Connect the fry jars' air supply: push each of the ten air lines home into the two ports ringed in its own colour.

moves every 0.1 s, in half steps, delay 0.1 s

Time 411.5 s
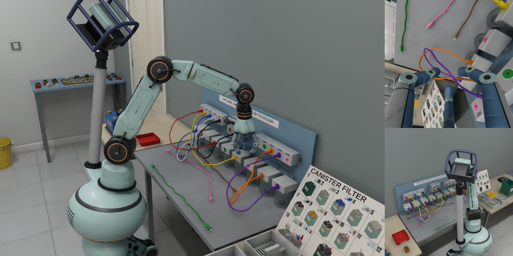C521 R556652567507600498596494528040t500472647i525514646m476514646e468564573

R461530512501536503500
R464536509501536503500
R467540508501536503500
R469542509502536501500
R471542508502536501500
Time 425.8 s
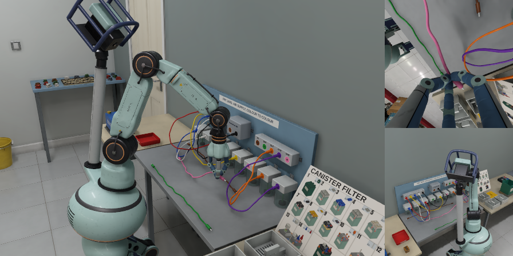C521 R528666543499600496589499455000t500499646i509507644m493504648e458559569

R512436432496464500500
R514436433496464500500
R516434432496462500500
R523440440496462500500
R547454465496462500500
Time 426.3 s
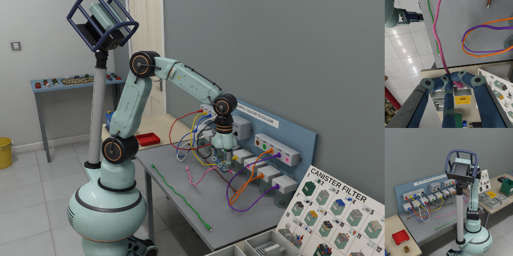C521 R532648525501600492599498489000t500499646i509507644m493504648e458559566

R571474497496462500500
R581494525496462500500
R582510546496462498500
R577516552496464498500
R579516553497464496500
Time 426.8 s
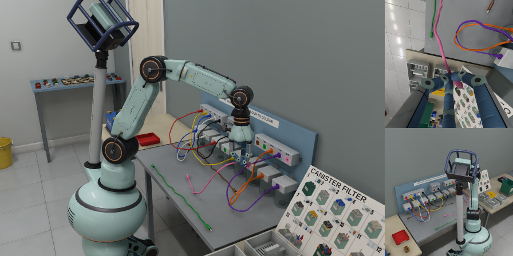C521 R552644529504599489597499525000t500499646i509507644m493504648e470564564

R579516553497464496500t500538464i461476456m545474442
R577516552497462496500
R576518549497462496500t500539462i460475453m546473438
R576522549499464497500
R571532545499468497500
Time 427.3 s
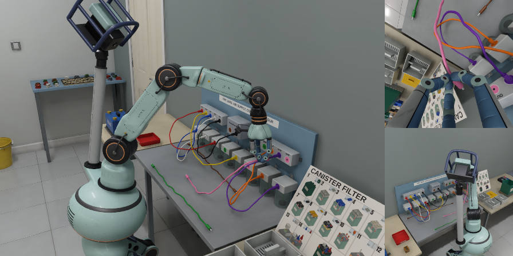C521 R574649543510599489582499557000t500499646i509507644m493504648e484574566

R566540538500470496500
R553534529499482497500
R538522522
R520508510t500536468i463477461m544475447
R504502502501500498500t500532474i467480469m540477457
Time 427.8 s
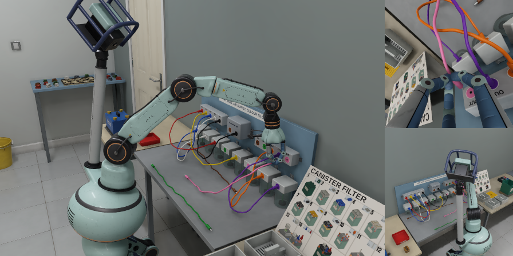C521 R588657552512599490571499571000t500499646i509507644m493504648e494583567

R498500499t500527480i472483477m536480466
Rt500522485i478486484m530483475
Rt500521486i479487485m529483476
hold
Rt500522485
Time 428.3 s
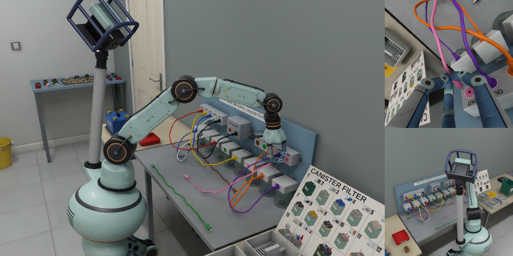C521 R588657552513599490571498571000t500498647i510506645m492503648e494583567

hold
hold
R502498501499498502500
R505496503498494504500
R508496506496490503500
R510498507496490503500
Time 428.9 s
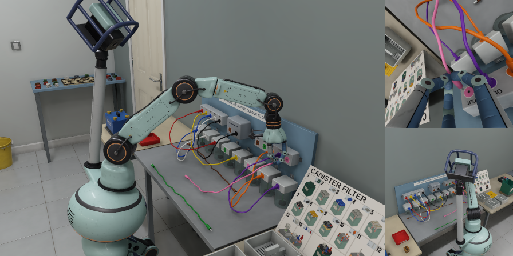C521 R589657552512599489569499573000t500498647i510507645m492503648e495584567

R510496507496490503500
R511496505496490504500
R509498504498492504500
R509502504
R508504502
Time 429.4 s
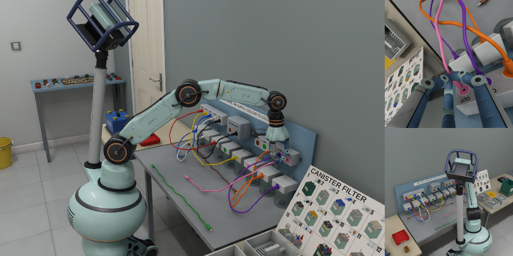C521 R591656554510599488562503578000t500498647i510507645m492503648e498588568

R508504502
R508504502
R508502502
R505500503
R504498504
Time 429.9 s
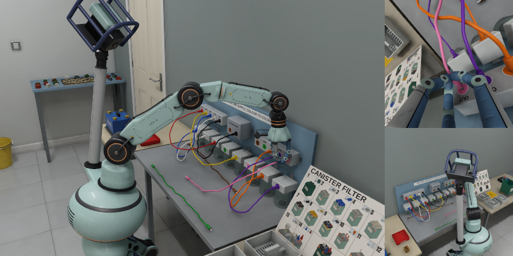C521 R593657555510599488562503578000t500498647i510506645m492503648e500590568

R507500504t500526481i474484479m535481469
R509500504t500530477i469482473m538479462
R512500508t500533472i466480467m542477455
R513502509t500536468i463478461m544476448
R516500508t500539463i460477455m546475441
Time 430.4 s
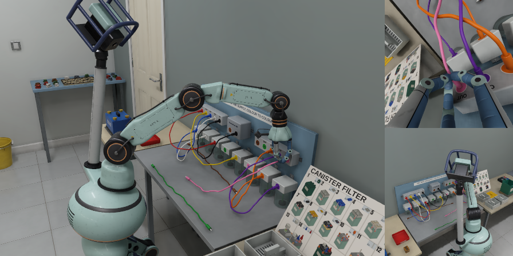C521 R594657556510599488562504578000t500498647i510506644m492503648e502593568

R502502501500500500500t500540461i459476452m547475437
hold
Ri460476452
R504498502
hold
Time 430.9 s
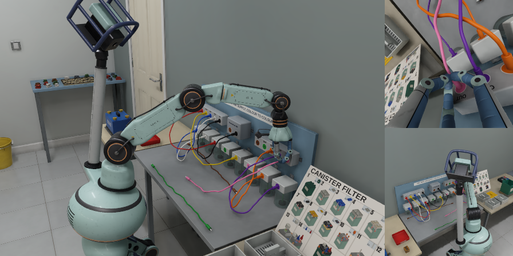C521 R595657556509599487562504578000t500499646i509506644m493503648e502593568

hold
hold
R504498504499502497500
R508498506
R514498507
R518498509
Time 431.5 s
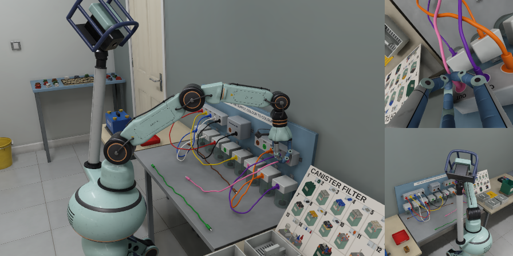C521 R595657556510599487563504578000t500499647i509506644m493502648e502593568

R521500513
R524500514
R525500513
R524498514
R526498515
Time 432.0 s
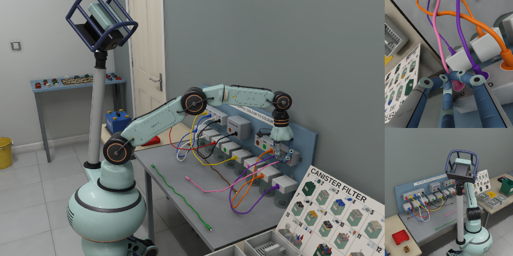C521 R596657556509599486563505578000t500496647i509504645m493500648e505597569

hold
R504502502501500498500m546478439
Rm545481442
R505500503t500543460
hold
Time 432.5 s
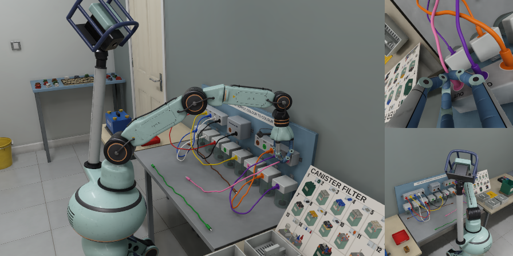C521 R596657557509599486562505578000t500495647i510501644m493496646e504596569

hold
hold
R497498501502502496500t500540464i461482457m544482447
R490498497t500520483i476490479m528491474
R486498493t500490497i502505498m499508496
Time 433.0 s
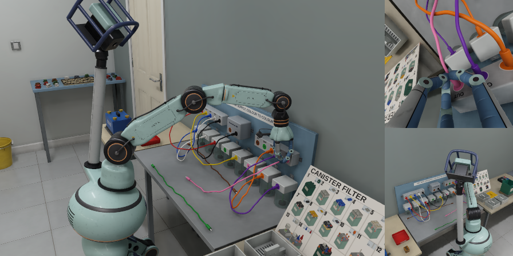C521 R596657557510599487563503578000t500496647i510502644m492497646e502593569

R480496490t500476500i514511503m484516500
R473490487500500500500t500473501i515513504m484513501
R472482488i513508503m487511503
R477474493t500495500i505503501
R474466498500502500500
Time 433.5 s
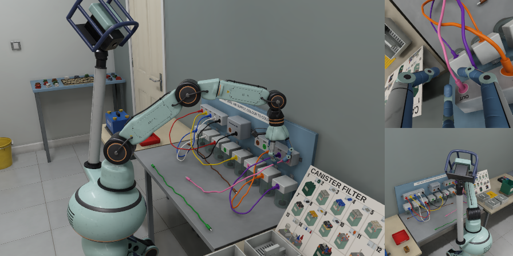C521 R590654554511599487563503578042t500470646i525515646m476513647e496586568

R462464510499512502500t500502501
R453466523501524503500i499499500
R453478535504530502500
R454492542504534502500t500501500
R457502546503536504500
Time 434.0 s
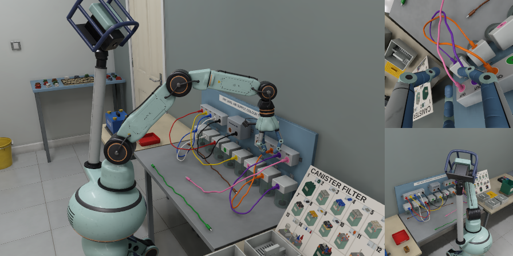C521 R578647561508599487579502562040t500472647i524514647m476514647e487576572

R461508547504536502500
R462516548504536502500
R461524546505538503500
R466532541504536502500
R470542537504536500500
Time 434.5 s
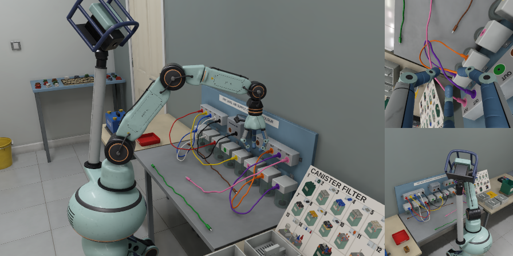C521 R567652573502599488595502532040t500472647i524514647m476514647e481572576

R475548532504536500500
R479552525504536500500
R481556524504536500500
R482556522504536500500
R482558522503536499500
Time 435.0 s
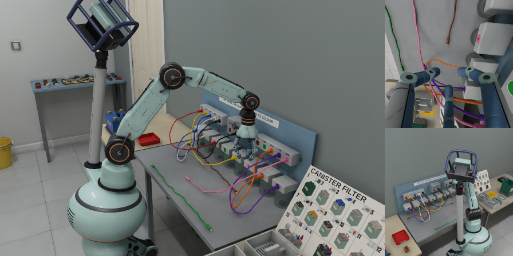C521 R561667581499600492600501497040t500472647i524514647m476514647e481572578

R482558522503536499500
R479558523504536497500
R479558523504538497500
R482554522504536497500
R482556522504536497500
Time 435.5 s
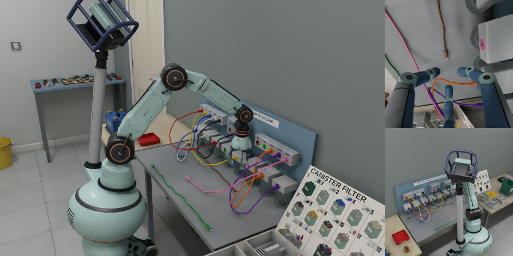C521 R556683587499600495593499463040t500472647i524514647m476514647e483574581

R483558521504536497500
R484560519503536499500
R486564515503530499500
R490564511502524496500
R495556506501514498500
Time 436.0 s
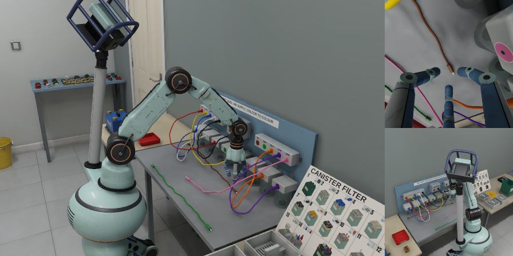C521 R552700592500600498578499437040t500472647i524514647m476514647e488579583

R499542502
R500522500
hold
hold
hold
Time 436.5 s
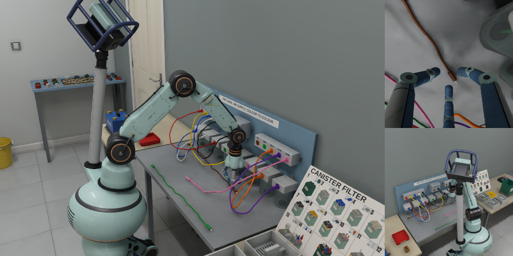C521 R552706592500600498577499436040t500472647i524514647m476514647e490582584

hold
R500502500t500505500i496498500m505497500
R498506499500502500500
R496510498t500505500i496498500
R497512496503502499500t500509497i489494496m512493495
R497510496t500501499i499499499m502499499
R497510496t500499501i501500501m498501501
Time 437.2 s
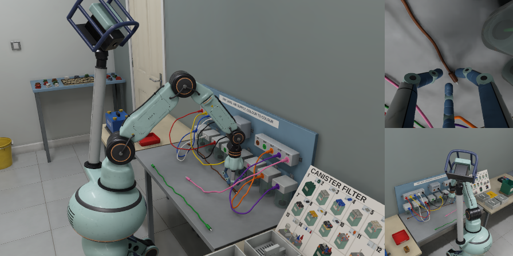C521 R551708592500600499576499435020t500481645i516509645m485509645e491582584

R498510499
R500512500
R500512500
R500512500
R500510500
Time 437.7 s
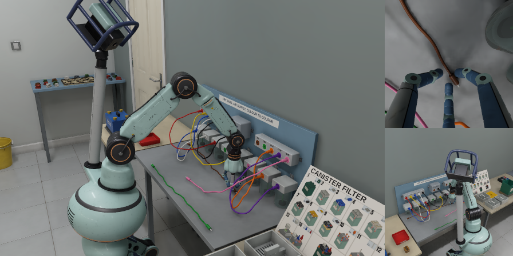C521 R551711591500600499576499435028t500478647i519511647m481511647e493584584

R500510500502502501500
R500512500
R500512500500500500500
R500500500500500500500
Ri500501500
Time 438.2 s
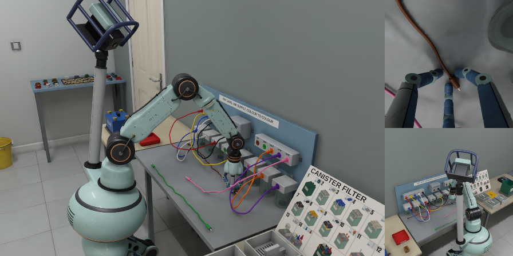C521 R551713591500600500575500434027t500478647i519511647m481511647e493585584

hold
hold
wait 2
R497500501500498500500t500503500i498498500m503499500
R497502501t500506500i496497500m505497500
Rt500506500i496497500
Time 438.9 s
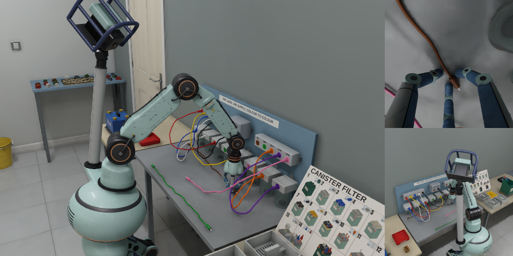C521 R551713591500600500576500435025t500480647i518510647m482511647e493585584

Rt500506500i495497500m505497500
Rt500506500i495497500m505497500
Rt500506500i495497500m505497500
Rt500506499i500500499m500500499
Rt500506499i500501499
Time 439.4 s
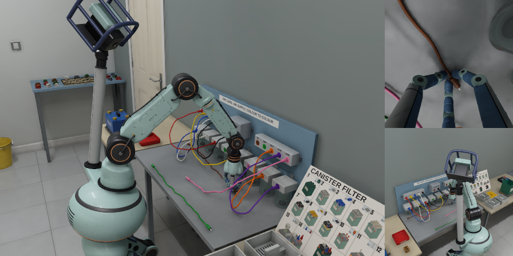C521 R551713591500600500576500435010t500489647i513507647m488506647e493585584

Rt500506499
Rt500505500m500501500
Rt500505500
Rt500506500
Rt500516490i480487488m520489488
